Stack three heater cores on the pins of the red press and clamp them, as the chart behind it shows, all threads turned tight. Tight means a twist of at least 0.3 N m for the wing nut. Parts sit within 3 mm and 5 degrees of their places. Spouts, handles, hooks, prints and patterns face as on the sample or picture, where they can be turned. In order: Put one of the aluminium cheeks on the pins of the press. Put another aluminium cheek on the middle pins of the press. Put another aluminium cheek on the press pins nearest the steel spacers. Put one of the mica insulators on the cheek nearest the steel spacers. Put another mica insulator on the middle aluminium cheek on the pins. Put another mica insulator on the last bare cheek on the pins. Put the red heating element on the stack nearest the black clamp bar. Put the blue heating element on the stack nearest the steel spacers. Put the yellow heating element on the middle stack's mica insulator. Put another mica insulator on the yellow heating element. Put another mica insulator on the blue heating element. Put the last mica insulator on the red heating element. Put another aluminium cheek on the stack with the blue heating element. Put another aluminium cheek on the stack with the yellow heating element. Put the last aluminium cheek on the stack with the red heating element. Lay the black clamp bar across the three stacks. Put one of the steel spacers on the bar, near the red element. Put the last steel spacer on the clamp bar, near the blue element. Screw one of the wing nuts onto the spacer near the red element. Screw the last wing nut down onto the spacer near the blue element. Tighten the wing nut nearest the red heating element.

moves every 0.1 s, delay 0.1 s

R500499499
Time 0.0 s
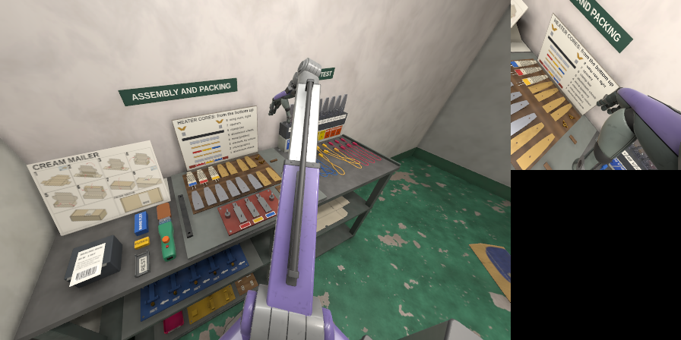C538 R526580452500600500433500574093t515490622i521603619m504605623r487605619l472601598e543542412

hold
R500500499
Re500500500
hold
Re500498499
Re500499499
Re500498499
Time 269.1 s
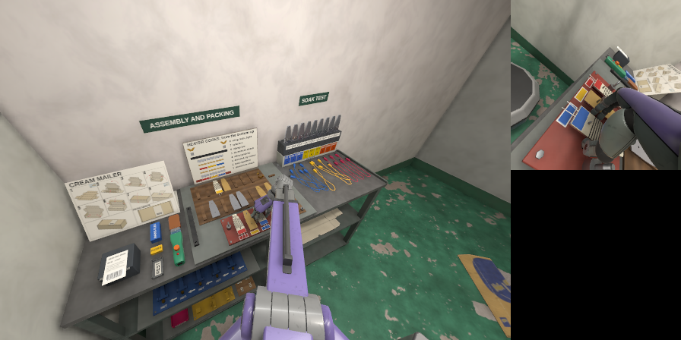C538 R506695393495600503409497459045t514518622i524577623m506577623r492529571l482531562e529641382

Rr500501503l500501506
Rr500501502
R500495500t501500500r500501502
R500488500
R500482500
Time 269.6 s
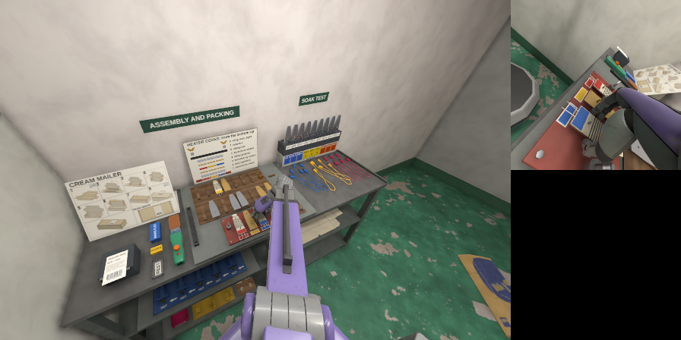C538 R506694394495600503409497459045t515517622i524578623m506577623r491531578l482532570e529640382

R500479500
R500479500
R499480500
R495483505501500500500
R487489512501500501500
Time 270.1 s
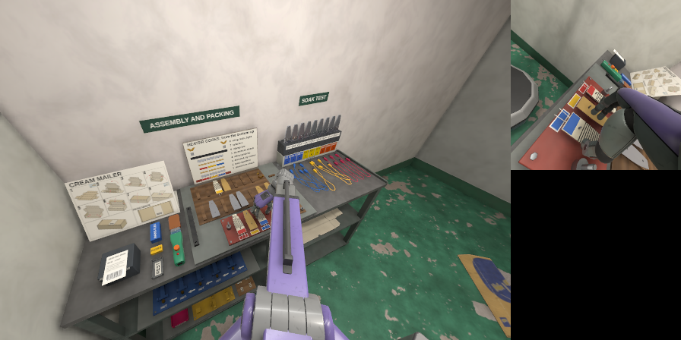C538 R506684394495600503409497459045t515517622i524578623m506577623r491531578l482532570e528632382

R478494520502500501500
R469499528502500502500
R463501534503500502500
R459503538504500503500
R457503539504500503500
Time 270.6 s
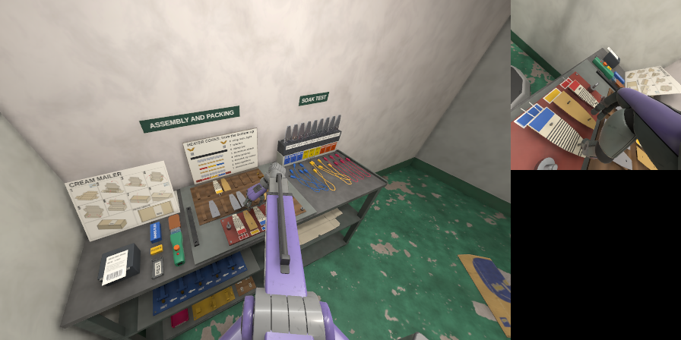C538 R495683404493600506409496459045t515517622i524578623m506577623r491531578l482532570e520632391

R457504540504500503500
R457503540504500503500
R457503540505500503500
R457503539505500503500
R457503539505500503500
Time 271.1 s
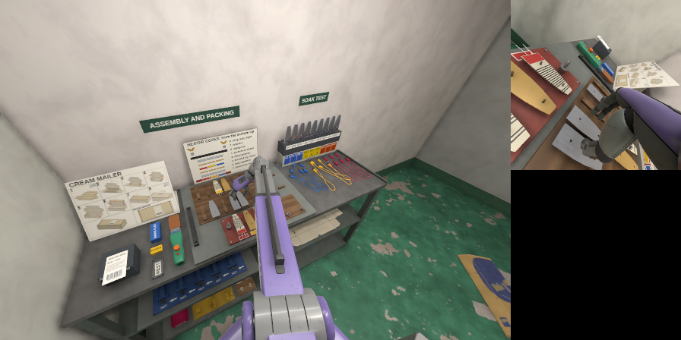C539 R472684426489599512409495458045t515517622i524578623m506577623r491531578l482532570e501634411

R457503540504500503500
R458503540504500503500
R457503540504500503500
R457503539505500503500
R459503538505500503500
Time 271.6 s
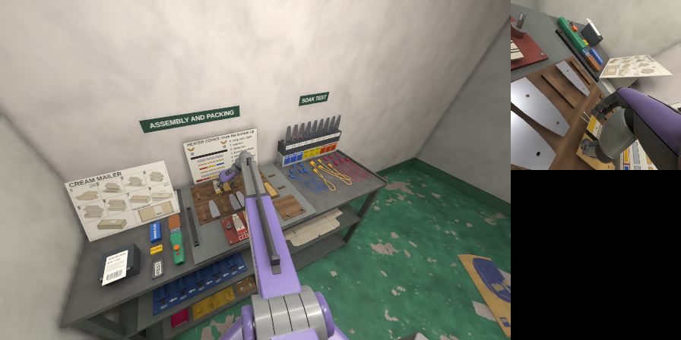C539 R451686445485597518410494457045t515517622i524578623m506577623r491531578l482532570e485636428

R461503536504500503500
R468504531504500503500
R474505524
R484506515
R492506507501500501500
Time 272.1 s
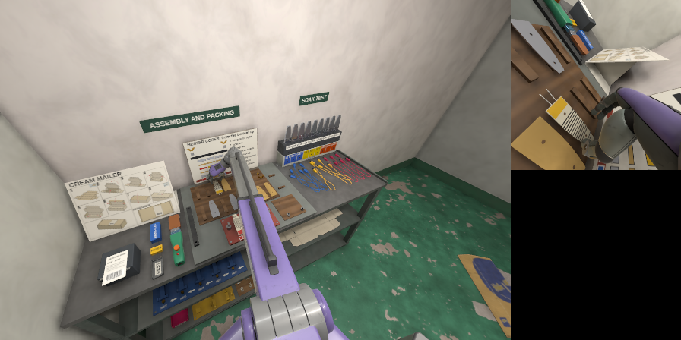C539 R435688459482596523410493457045t515517622i524578623m506577623r491531578l482532570e474639439

R498507501
R501507499
R501505499
hold
hold
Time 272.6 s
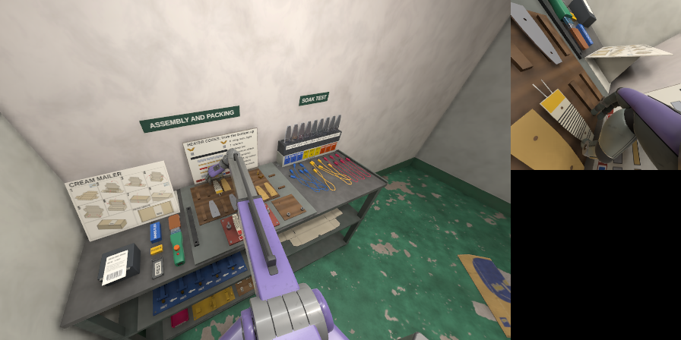C539 R433692462481595523410493457045t515517622i524578623m506577623r491531578l482532570e472642441

hold
hold
hold
R501498499
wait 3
R501503499498500499500
R502507499497500498500
R501509499497500498500
R501508499
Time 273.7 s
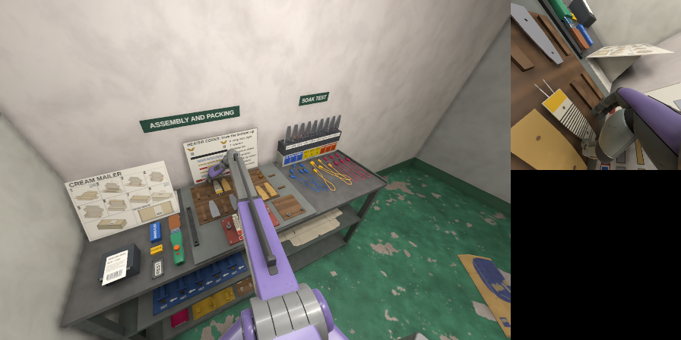C539 R434694461483596521410493457045t515517622i524578623m506577623r491531578l482532570e472644442

R501506497498500499500
R503504495498500498500
R503501493497500497500
R503500492496500497500
R503500492496500497500
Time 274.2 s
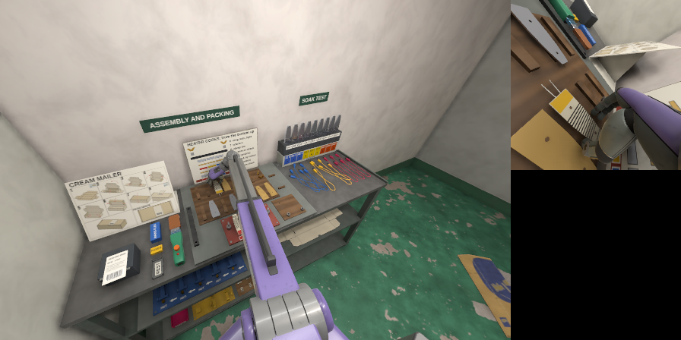C539 R434696460485597518410494457045t515517622i524578623m506577623r491531578l482532570e472645442

R504499492496500498500
R503499492496500498500
R503499492495500498500
R503499492495500497500
R503500492496500497500
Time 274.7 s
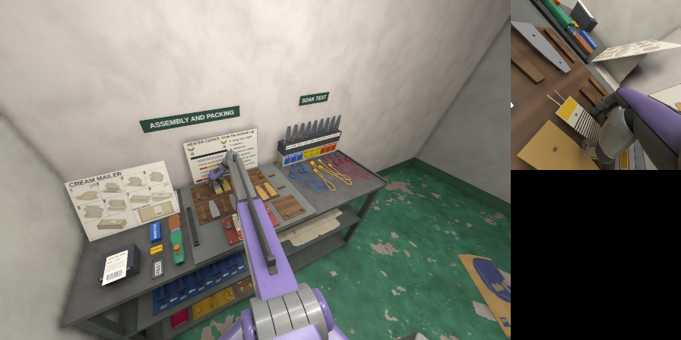C539 R436697456489599511410495457045t514517622i524578623m506577623r491531578l482532570e471645441

R503500492496500497500
R503499492496500497500
R503500492496500498500
R504500492496500498500
R504500493496500498500t501500499
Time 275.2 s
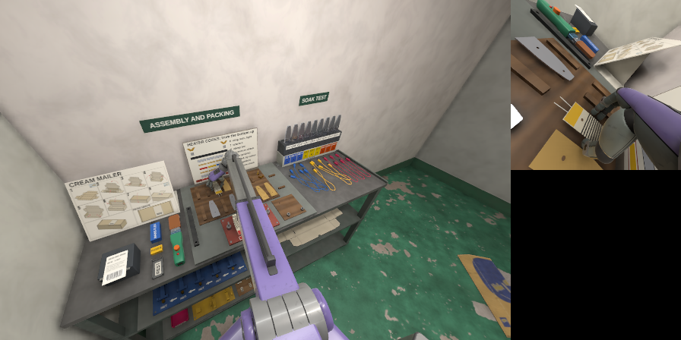C539 R437697452494600503409496458045t514517622i524578623m506577623r491531578l482532570e470644441

R504501493496500497500
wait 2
Rt502499501
Rt501499501i500498500m500498500
Rt500503501i500496500m500496500
hold
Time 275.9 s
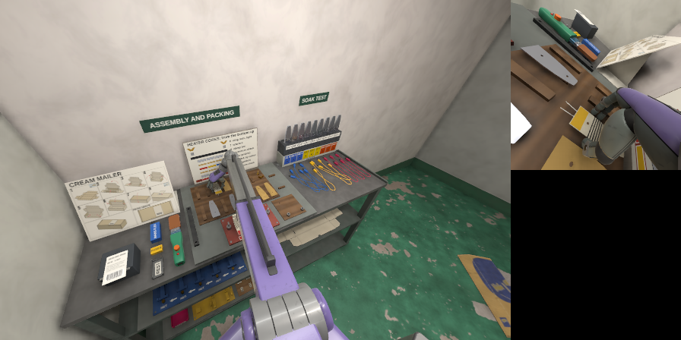C539 R439697450498600499409498458044t515518621i524577623m506577623r491531578l482532570e470644441

Rt500502500i500498500m500499500r500500499
R500500499t501506499i500497499m500498499r500499496l501500498
Rl501499497
Ri500497500m500497500r500499496l501499496
Rm500498500r500499496l501499497
Rr500499496l501500497
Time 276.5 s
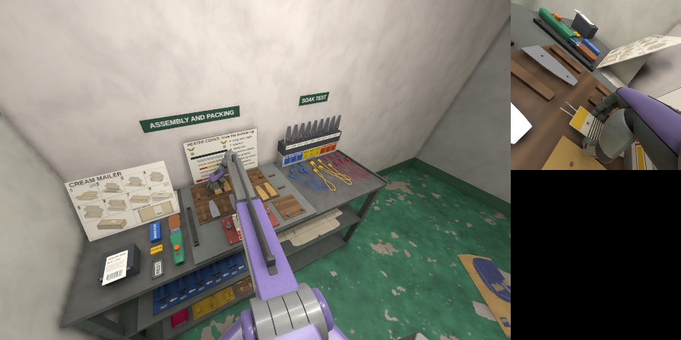C539 R439697450498600499409498458039t515520622i524573623m506574622r492530575l483531567e470644441

Rt500506499m500497499r500499496
Rr500500496l501500498
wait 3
R500499500
hold
R500496499
R501492499
R503487497
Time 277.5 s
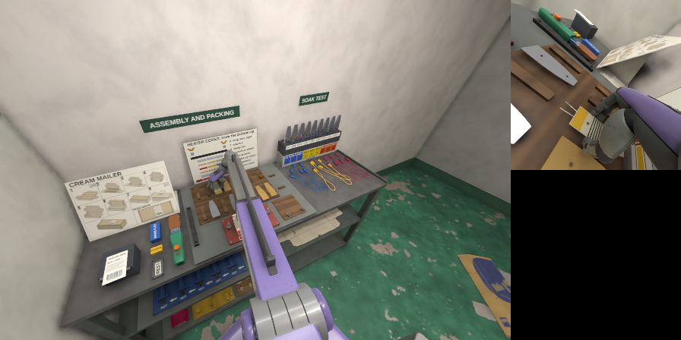C539 R438697450498600499409498458038t515520622i524573623m506573623r492530570l483531562e470644441

R506484493
R513484484
R523487473
R532491463
R537493456500500501500
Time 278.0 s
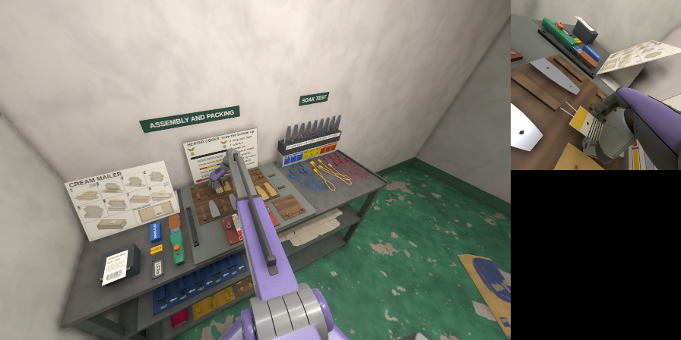C539 R443691444497600499409497458038t515520622i524573623m506573623r492530570l483531562e474639435

R540495453
R541496452
R541496452500500500500
R541496453
R541496453
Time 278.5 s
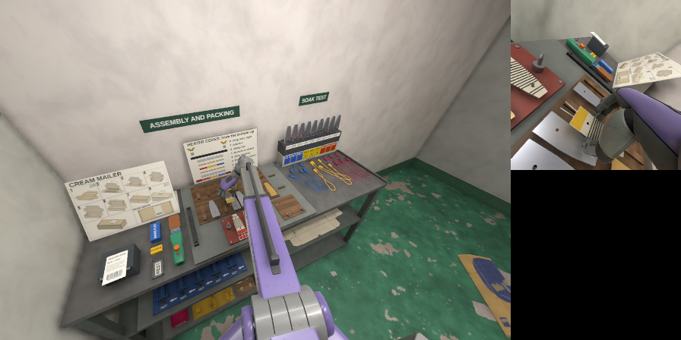C539 R462688422496600500409497458038t515520622i524573623m506573623r492530570l483531562e491637413

R541496453
R541496452500500500500
R540497453
R538498456
R533499462500499499500
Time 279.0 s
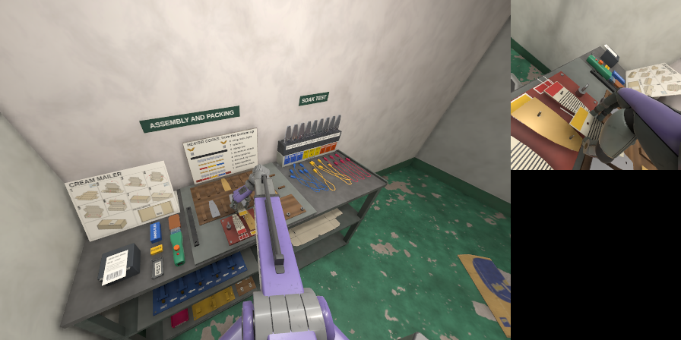C539 R483687398495600501409496458038t515520622i524573623m506573623r492530570l483531562e511635385

R525501471
R516504482
R508506491
R504506497
R502506499
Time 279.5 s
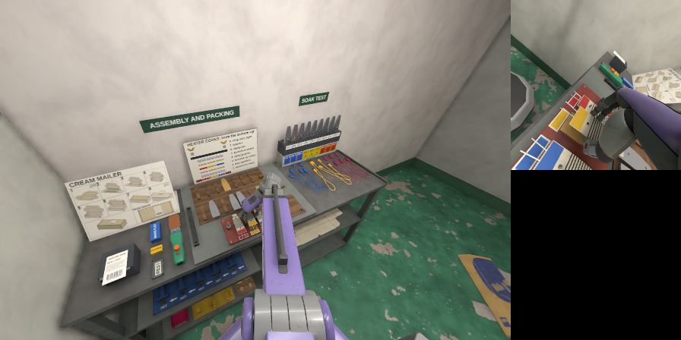C538 R492688387496600501409497458038t515520622i524573623m506573623r492530570l483531562e517636377

R500506500
R500505500
hold
hold
hold
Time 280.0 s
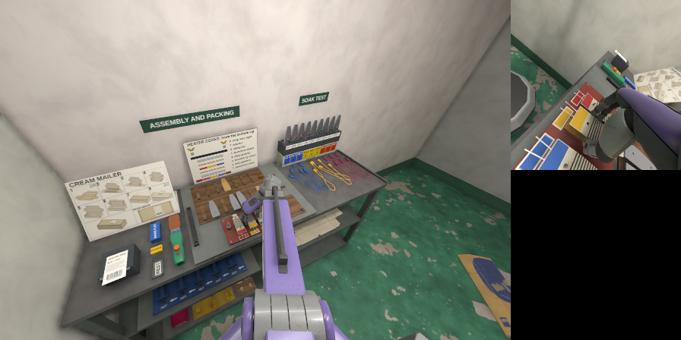C538 R492690387496600501409497458038t515520622i524573623m506573623r492530570l483531562e517638377

hold
hold
R499500500
Ri499496500r500500498
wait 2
Rt501504500i500497499m500498500
Rt501503500i500498499r499500500l500501502
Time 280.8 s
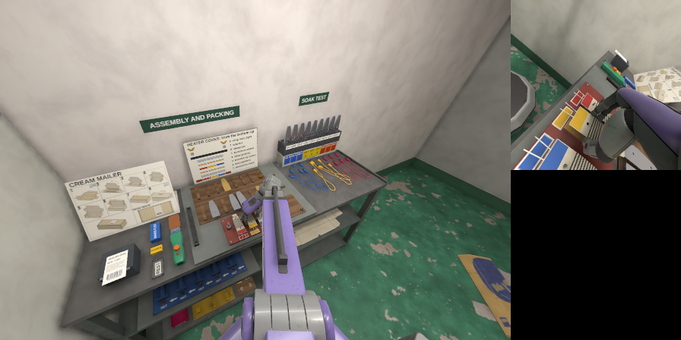C538 R492691387496600501409497458038t515520622i523573623m506573623r492530570l483531562e517638377

R501500500t501503500i500499500m500499500r499500501l500501503
R501501500500501500500t500505500r500500502l500501504
R500502500t500506499i500497500m500498500r500501500l501500502
R500503500499501500500t500505499r500500499
R500503500t500503499i500498499
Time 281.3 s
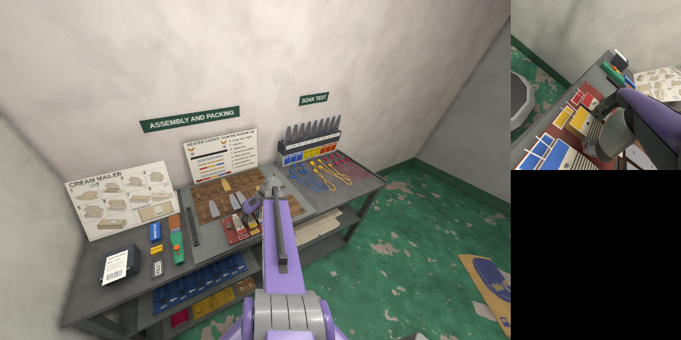C538 R492691387496600501409497459038t515520622i524573623m506573623r492530572l483531564e517638377

R500503500m500499499r500500499
R500503499t500502500r500500501l500500502
R500503499t500504499m500498499
R500504500t500506499i500497500r500500499l500500501
R500505500r500500497l501500499
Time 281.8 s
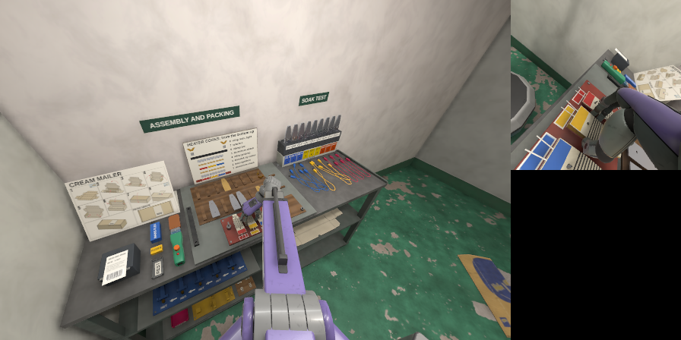C538 R492693387496600500409497459039t515519622i524573623m506573623r492530573l482531565e517640377

R500505500m500497500
Rt501506499i499497500r500499496l501500498
hold
hold
R501500500t501504500i500498500m500498500
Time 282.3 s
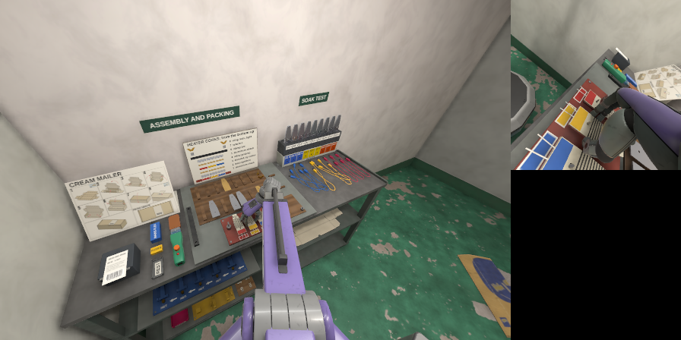C538 R492695387496600500409497459038t515520622i523573623m506573623r492529570l483531562e517641377

Rt500501500i500499500m500499500r500501500
R501500500t500499500i501500500m500501500r500500501l500500501
R501499500i500501500
R501492500t500499500m500501500
R500486501t500499500i500501500m500501500
R496484507t500497500i500502500m500502500
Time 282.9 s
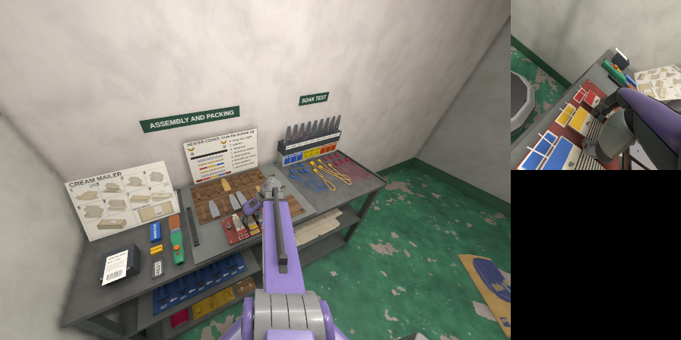C538 R492693387496600500409497459041t515518622i524574623m506575623r492529571l482531563e517640377

R490487515t500499500i500503500m500504500r500500501l500500502
R483492528m500503500r499501503l500500503
R477496539l500500504
R472498547r499501503l500501504
R470499551500500500500r500501503
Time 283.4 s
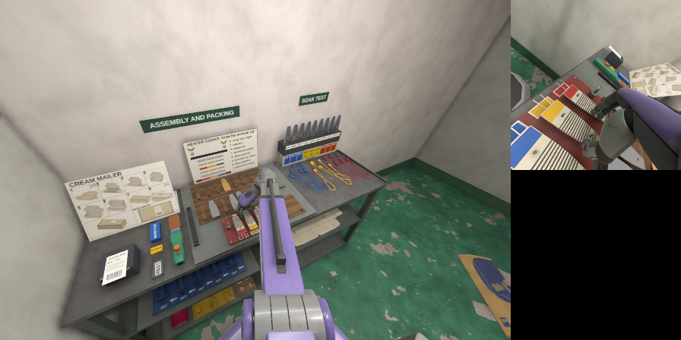C538 R484689402497600500409497459046t515517622i524577623m506578623r491530575l482531567e510636392

R469499553r500501503l500501502
R469499553l500501502
R468499553l500501502
R468500553501500500500l500501502
R469500553
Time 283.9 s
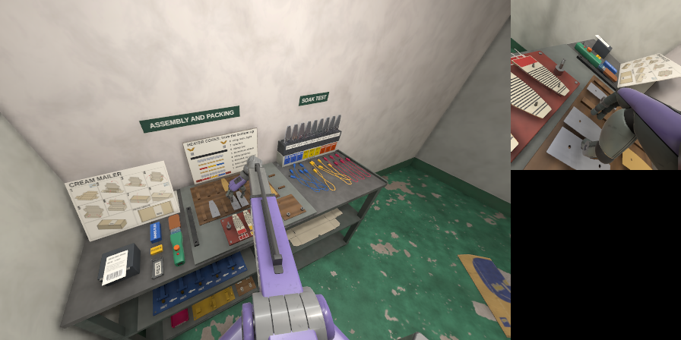C539 R469688428497600499409497459046t515517622i524577623m506578623r491531578l482532570e497637418

R469500553500500500500
R470499551
R472500548
R477501539501500500500
R483503529
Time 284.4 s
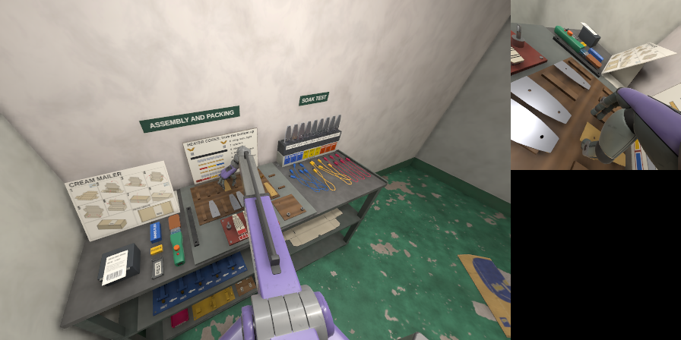C539 R456689450498600498409497458046t515517622i524577623m506578623r491532578l482532570e486637438

R490505516
R495507507
R499507501
R501506499
hold
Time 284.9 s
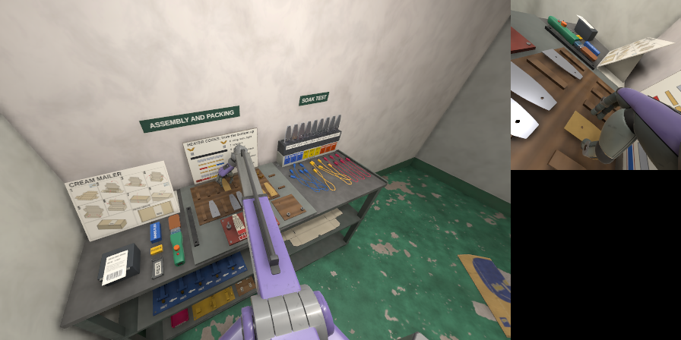C539 R452692456498600499409497458046t515517622i524577623m506578623r491532578l482532570e482640447

R501501499
hold
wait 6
R501504499
R502509499
R502511499
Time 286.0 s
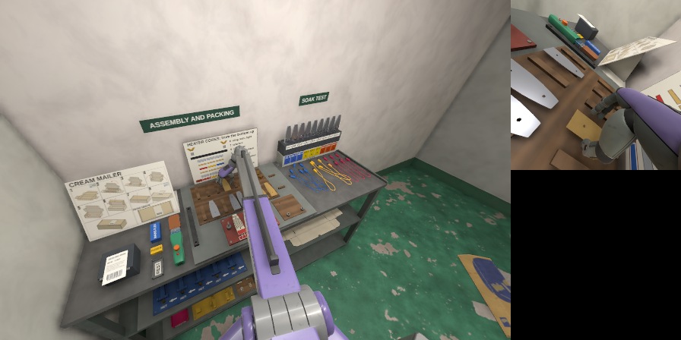C539 R452694456498600499409497458046t515517622i524577623m506578623r491532578l482532570e482641447

R501509499
R500505499
hold
hold
Rt500503500i500497500m500496499
Rm500497499r500500499l501500500
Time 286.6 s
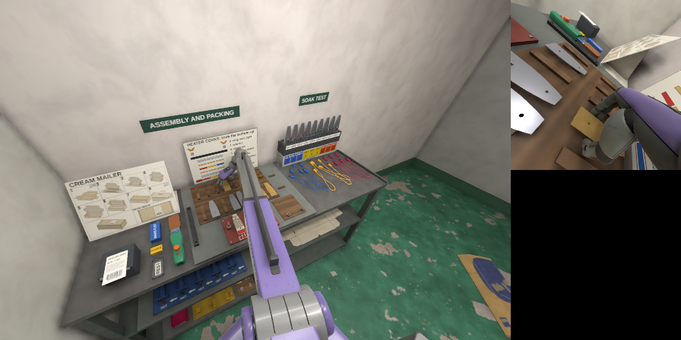C539 R452697456498600499409498458046t515517622i524577623m506578623r491532578l482532570e482644447

Rr500499497l501500499
Ri500498500m500499500r500499496l501500498
Rt500503500m500499500l501500498
Rr500499497l501500498
Rt500504500m500499500
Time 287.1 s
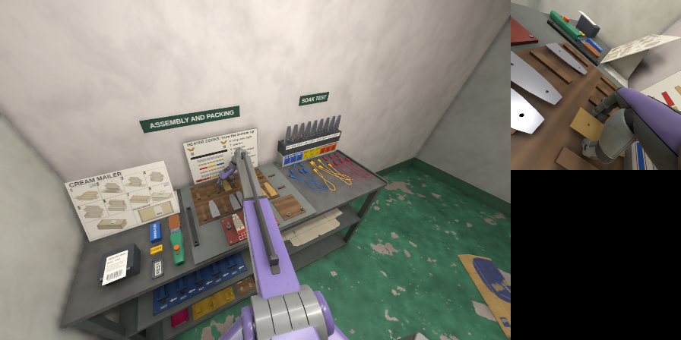C539 R452697456498600499409498458041t515518622i524573623m506575623r492531575l482532567e482644447

Rm500498500
hold
Rt501504500i500498500
hold
hold
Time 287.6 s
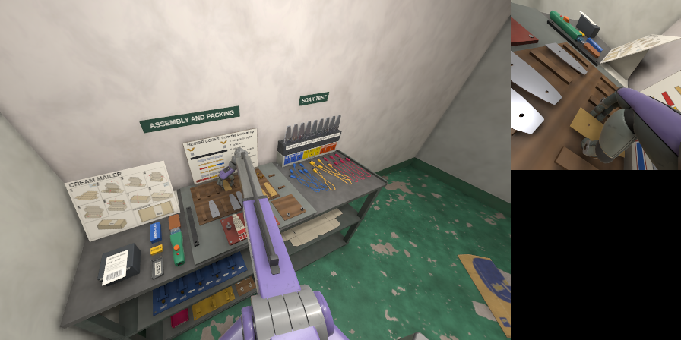C539 R452697456498600499409498458040t515518622i524573623m506573623r492530574l482532566e482644447

R500500499l500500501
R500499499r500501500
Rt500503499l500500502
R500498499r500500501
R500496499
R501492499
R501490499
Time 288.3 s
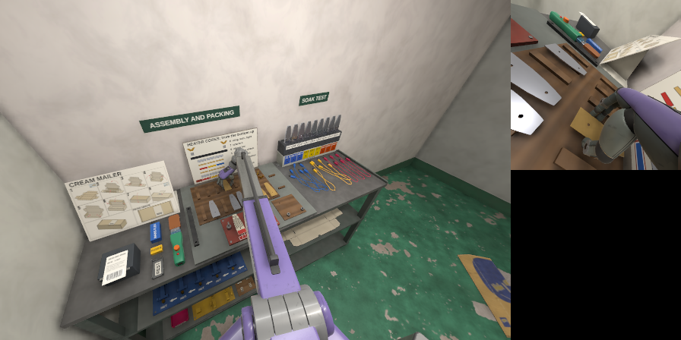C539 R452696456498600499409498458039t515519622i524573623m506573623r492531576l482532568e482644446

R501490499t500502500
R500493499l501500501
hold
hold
Rl500501501
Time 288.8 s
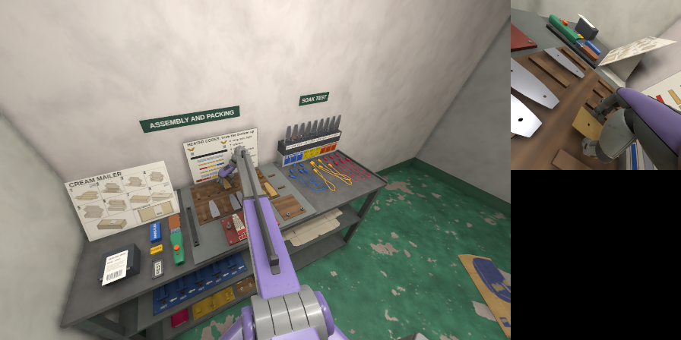C539 R452693456498600499409497458039t515519622i524573623m506573623r492531576l482531568e482641446

hold
R501496499
R501490498
R505487492
R510489483
R517492472501500500500
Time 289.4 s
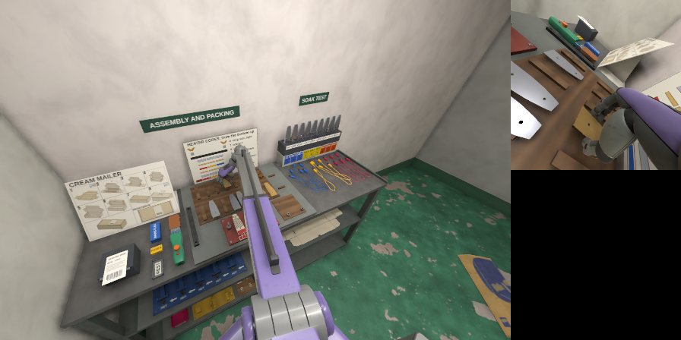C539 R453691455498600499409497458039t515519622i524573623m506573623r492531576l482532569e482639445

R522494462
R526495454501501501500
R528496450501501501500
R529497449501501501500
R530497449501500501500
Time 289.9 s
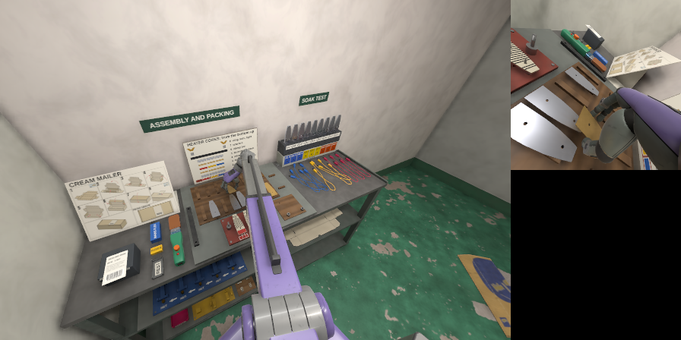C539 R463688437497600501409497459039t515519622i524573623m506573623r492531576l482532569e492636426

R530497449501500501500
R529497449501500500500
R529497449501501500500
R529497449
R529497450501500501500
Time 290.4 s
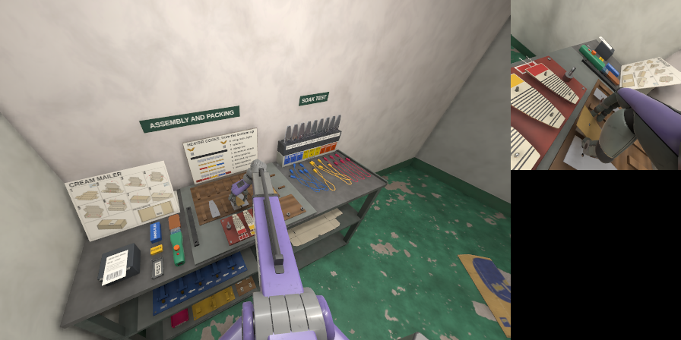C539 R478687410495600504408497460039t515519622i524573623m506573623r492531576l482532569e508635395

R528498451501500501500
R526499456
R522500463500500500500
R515502473500500500500t501502500
R509505484
